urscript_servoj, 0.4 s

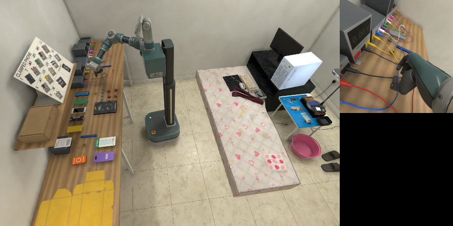R joints 92 43 -119 87 -114 90 -23, 573 -321 59, 18 -4 -98, -22 -97 0, 9, tips 17 29 106, 18 64 108, 7 43 74, -10 40 66, -21 39 59. Torso joints 700. Base. Camera 191 1244 1305, -14 -59 -80, -97 24 -1
servoj([1.6026, 0.7436, -2.0841, 1.5118, -1.9981, 1.5666, -0.4095])
rq_move(230)
set_thumb([0.017, 0.029, 0.106])
set_index([0.018, 0.064, 0.108])
set_middle([0.007, 0.043, 0.074])
set_ring([-0.010, 0.040, 0.066])
set_little([-0.021, 0.039, 0.059])
set_torso([0.700])
set_base([0.000, 0.000, 0.0000])

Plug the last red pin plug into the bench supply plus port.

servoj([1.5679, 0.8156, -2.0310, 1.5058, -1.8313, 1.7244, -0.0998])
rq_move(234)
set_thumb([0.018, 0.030, 0.106])
set_little([-0.021, 0.039, 0.060])
set_base([0.000, 0.000, 0.0004])
